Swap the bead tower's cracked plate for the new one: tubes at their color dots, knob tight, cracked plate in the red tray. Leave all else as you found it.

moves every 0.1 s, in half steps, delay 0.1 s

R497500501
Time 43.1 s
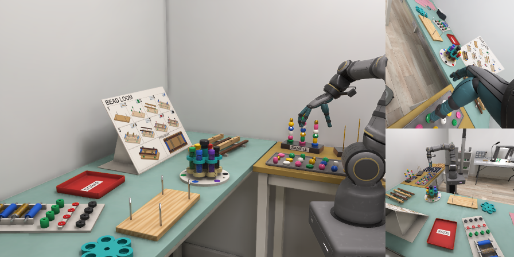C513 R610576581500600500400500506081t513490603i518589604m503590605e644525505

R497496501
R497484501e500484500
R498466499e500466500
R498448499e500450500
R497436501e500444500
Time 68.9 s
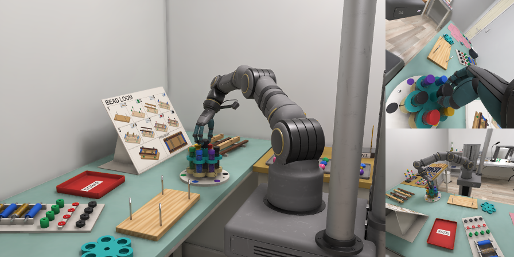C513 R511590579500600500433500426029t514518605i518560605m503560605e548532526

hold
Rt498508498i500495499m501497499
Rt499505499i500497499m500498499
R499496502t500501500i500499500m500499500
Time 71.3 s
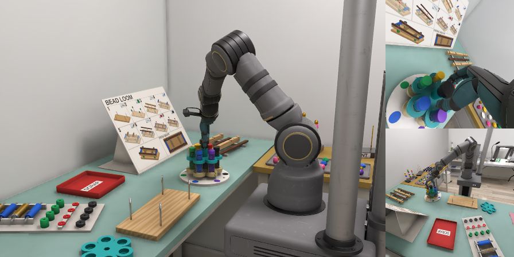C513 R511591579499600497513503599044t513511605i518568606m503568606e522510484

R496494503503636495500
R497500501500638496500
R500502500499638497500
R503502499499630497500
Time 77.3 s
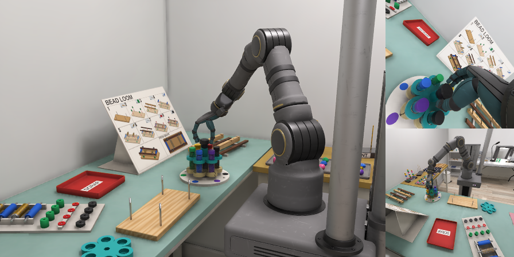C513 R510589579500600499418501557044t513511604i518568605m503568606e552504501

R496502503502610501500
R495500504502604501500
R497500505501610498500e345556425
R499494506502622497500
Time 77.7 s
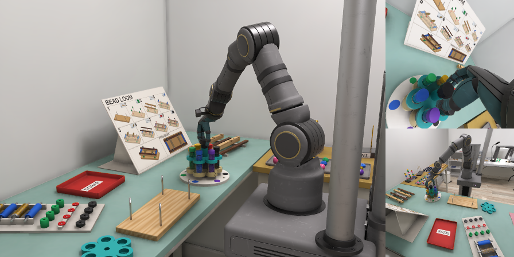C513 R511590579499600498471502596044t513511604i518568606m503568606e539503491

R496488507505632496500
R495486504505636496500
R495492502503636495500
R497498501500638496500
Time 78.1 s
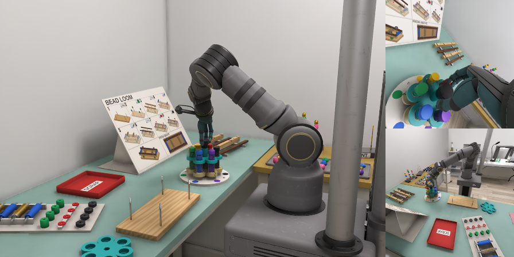C513 R511589580498600499543502590044t513511604i518568606m503568606e513519481

R499500502500638496500
R502502501499636497500
R503502499498622499500
R505502498498602499500
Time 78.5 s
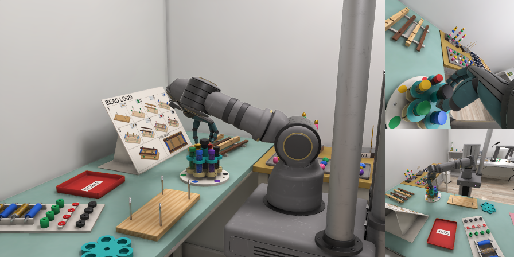C513 R510589580499600501595501533044t513511604i518568606m503568606e506538493

R504500497498566499500
hold
hold
hold
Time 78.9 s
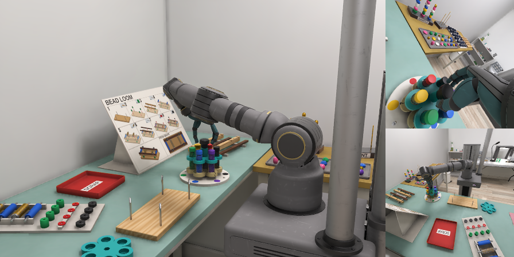C513 R511589580500600500599500487044t513511604i518568606m503568606e512544507

hold
Rt500503500i500497500m500497500
Rt500505500i500495500m500494500
Rt500505500i500495500
R502500501500496500500t500505500i500494500m500494500
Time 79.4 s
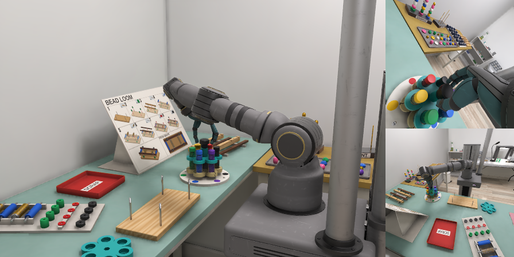C513 R511589580500600500599500486040t513513605i518565606m503565606e513544508

R499500502500474500500t500504500i500495500
R499500502500444500500t500499500i500499500m500499500
R497498501500412500500t500506499i500496499m500498499e456460402
R498498499502388501500t501514497i500492498m501495498
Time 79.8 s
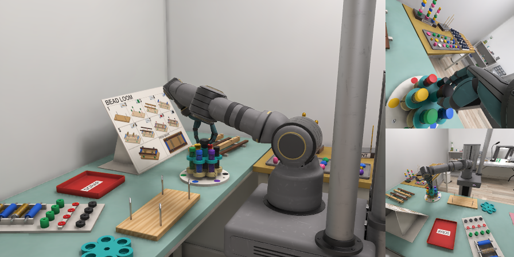C513 R511589580500600500600500499032t513516605i518561606m503561606e510542504

R499498497503376499500t501519496i499488497m501493498
R499498497503370499500t501517496
R501498498501370498500t501518495i499488497m500492498
R502498497501368498500
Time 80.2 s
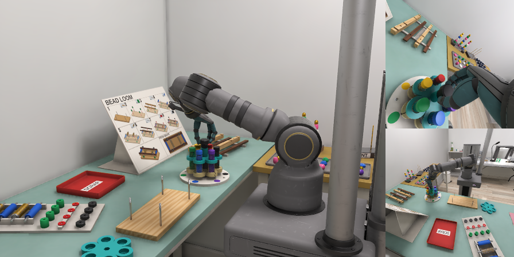C513 R510589580499600500579501561029t514518604i518559605m504560605e506531485

R502500497501370498500t500516496i500490498m500493498
R502502497502372501500t499515497
R502500497502380501500t498514497i500491498m501494499
R501498498502390501500t497513497m501495499e649428562
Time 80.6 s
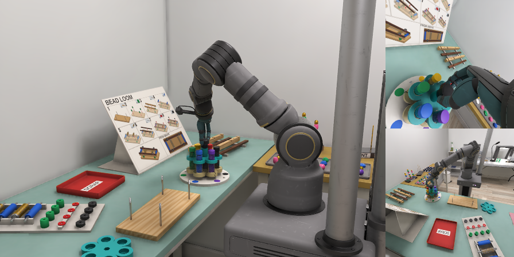C513 R510590580500600499515501599028t515518604i518559605m503559605e520512483

R503496499503398499500t497511498i499492499
R503496499503398499500t497510498
R503496499502396501500i499493498
R503496502501388503500t498509498m500495498
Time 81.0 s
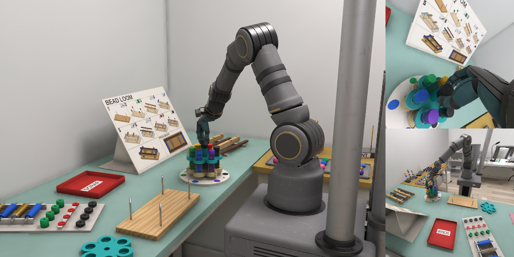C513 R510590579501600499455501589029t514519604i518560606m504560606e543502493

R503496502500380504500t498507499i500494499m500495499
R503496504500374504500t498508498i500493498m500494498
R503496504500370504500t499512497i500491498m500493498
R503496504499368502500m500494498
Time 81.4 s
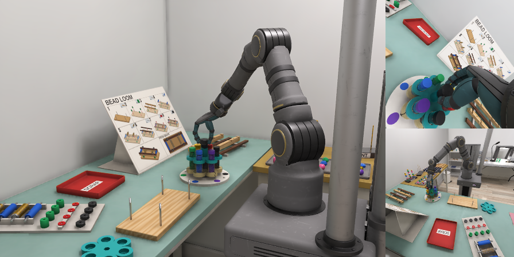C513 R510590579501600500409501541029t513518604i518559605m503560606e552505504

R505494503499370502500t499515497
R505494503499380502500t499516496
R504492505499396502500i499492498
R503492504500418500500
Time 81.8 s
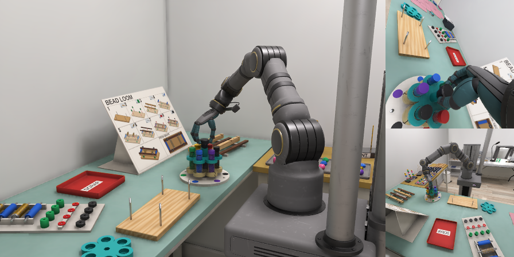C513 R510589579500600500405500468029t514517604i519558605m503559605e553518518

R503492502500438500500t499514497
R502492501498454499500
R502490501498466499500
R502492501498478499500
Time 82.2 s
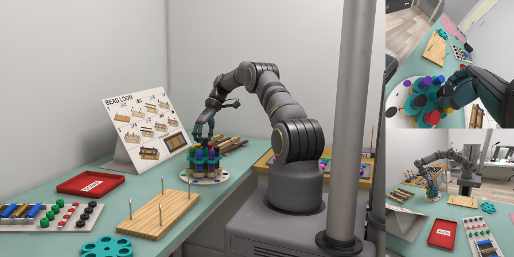C513 R511588579500600501426500433029t513518604i518558605m503560605e550529525

Rt501513497i499493498
hold
hold
hold
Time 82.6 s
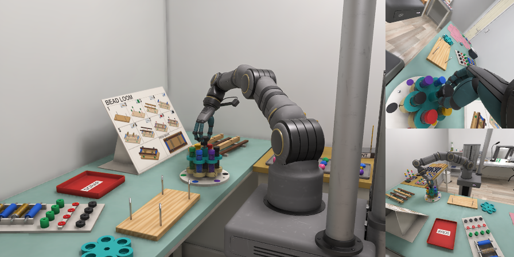C513 R511587579500600500433500426029t512518604i518558605m503560605e549533526

R500494500
R500488500t502514497i500492498m501493498
R500478500
R497470498
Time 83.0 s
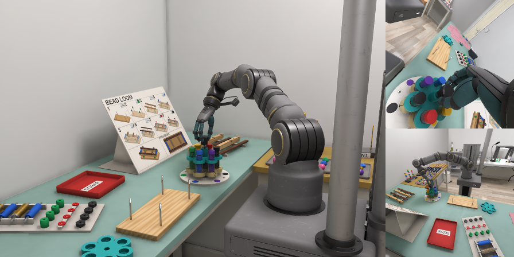C513 R511587579500600500433500426029t512518604i518558605m503560605e549533526

R479470488500504500500
R455476477500506500500
R428498465500508500500
R411520455500510500500
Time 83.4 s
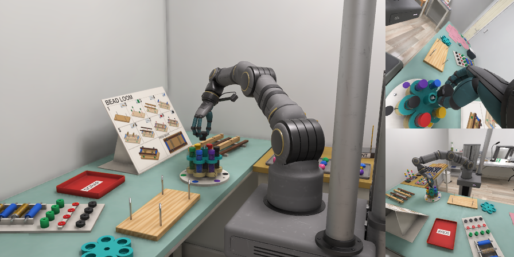C513 R508582578500600500432500427029t513518604i518558605m504560605e548530525

R402540450500510500500
R400548449500510500500
R400552449499510502500e458496481
R402554450501510503500
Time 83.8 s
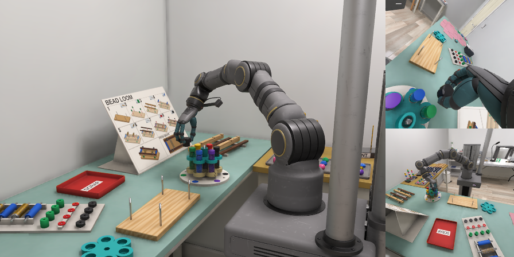C513 R493587570500600500428500431029t513518604i518558605m504560605e543527521

R405560452502510501500
R411568455502510501500
R423584462500510500500
R439594470500510500500
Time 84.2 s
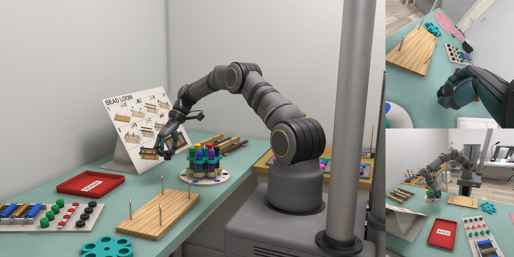C513 R477597562500600500424500435029t513518604i518558605m504560605e535528519

R462594481500510500500
R480584491500508500500
R495562497499506502500
R500540500
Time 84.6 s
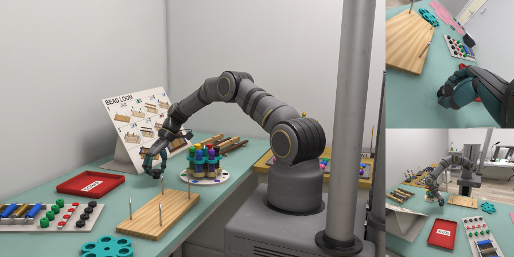C513 R468613558500600500420500439029t513518604i518558605m504560605e531534520

R500520500
hold
hold
hold
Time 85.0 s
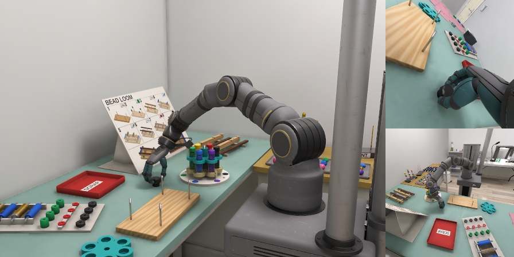C513 R468618558500600499420499440029t513518604i518558605m504560605e531537521

Rt501511498i499494499m500495499
Rt500504500i500498500m500498500
Rt500499500i500501500m500501500
R502494501t500499500i500501500m500501500
R502472501t500498500i500502500m500502500
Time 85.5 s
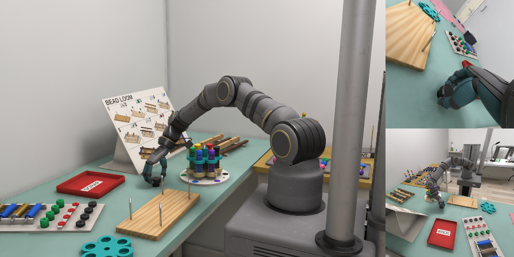C513 R468618558500600500420499440031t513517605i518559605m503560606e531537521

R504444500t500498500i500502500m500503500
R519414503500498500500t500495500i500506500m500506500
R541396509500494500500t500496500i500506500
R568400517501492498500
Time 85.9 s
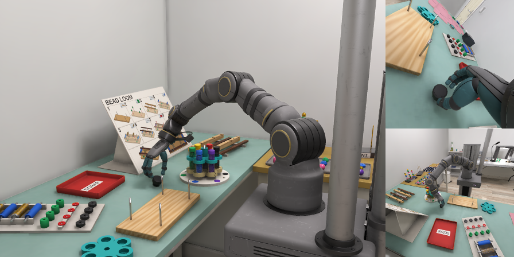C513 R469611558499600500420499440036t513514605i518562605m503564606e532533519

R592412524501490498500
R611428527500490500500i499501500
R620438530500490500500
R623444529500492500500
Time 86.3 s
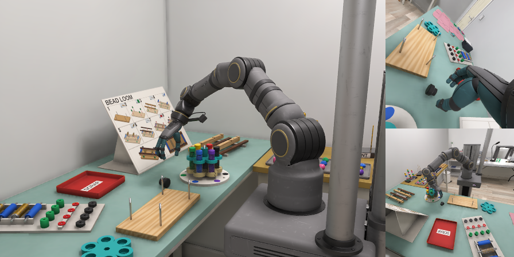C513 R483595562500600500423500436043t513511605i518567605m503567606e540523517

R623448529498492499500
R625460530498492499500
R622478531498490499500
R596506526501490498500
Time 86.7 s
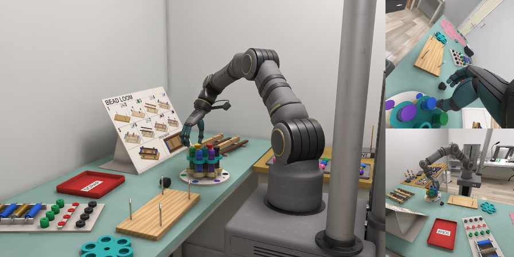C513 R503587566499600500426499433043t513511605i517567605m503567606e549518517

R562532516501490498500
R530534508
hold
hold
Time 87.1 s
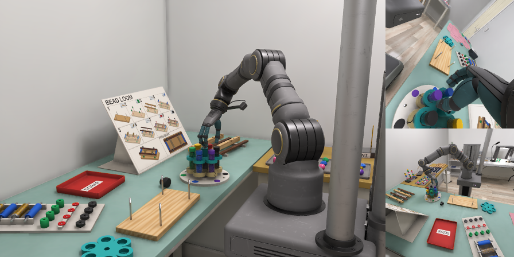C513 R517589570499600500430500429043t513511605i517567605m503567606e553519519

hold
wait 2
R498516499t500503500i500497500m500496499
R498532499i500498500m500498499
R498538499t500509499i500495500m500497499
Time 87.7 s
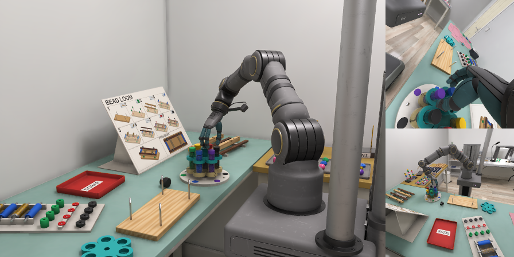C513 R517591570500600500430500429043t513511605i517566605m503567606e553519519

R499530502t500501500i501500500m500500501
R500518500t500506499i500496500m500498500
Rt500499500i501500500
Ri500499500
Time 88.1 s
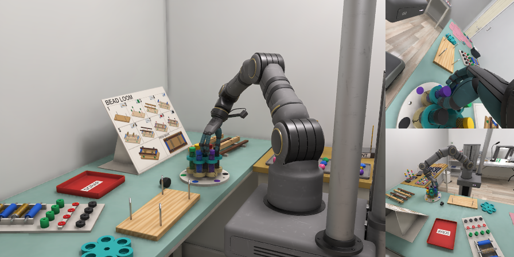C513 R517596570500600500430500429035t513516604i518564605m503565605e553521521

Ri500501500
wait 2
Rt500504500i500495500m500496500
hold
Rm500496500
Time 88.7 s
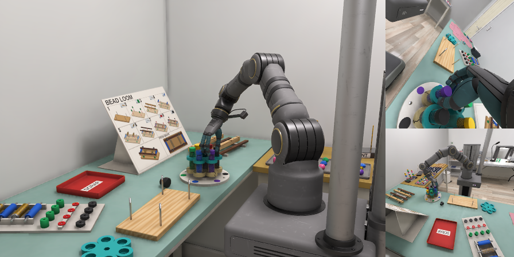C513 R517596570500600500430500429031t513517604i518561605m503561605e553521521

Rt500504500i500495500m500496500
Ri500495500m500496500
Rt500503500m500496500
Rt500503500m500497500
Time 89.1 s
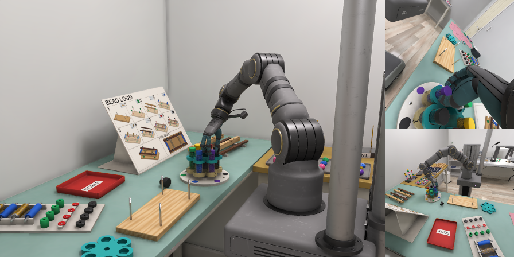C513 R517596570500600500430500429022t513521604i518555605m504556605e553521521

Rt500501500m500501500
Rt500505499i500496499m500499500
hold
R499494502t500505499i500495499
R498486499t500505499m500498500
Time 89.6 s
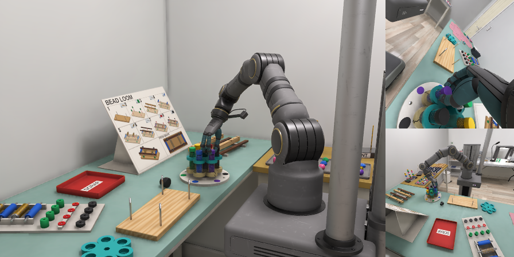C513 R517596570500600500430500429019t513523604i518554605m504555605e553521521

R498470499t500506499i499495499
R498452499t501508498i499494498m500498499
R500436500m500498499
R500424500t501509498i500493498m500497499
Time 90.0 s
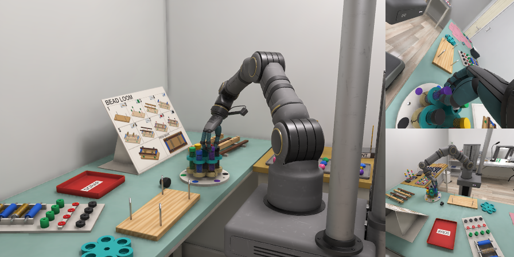C513 R517592570500600500430500429018t513523604i518553605m503554605e553520520

R487428482500508500500t501510497m500497499
R464444446498522499500t501512497i500492498e494440442
R444474412498534499500
R433504394497540501500i499491497m500496498
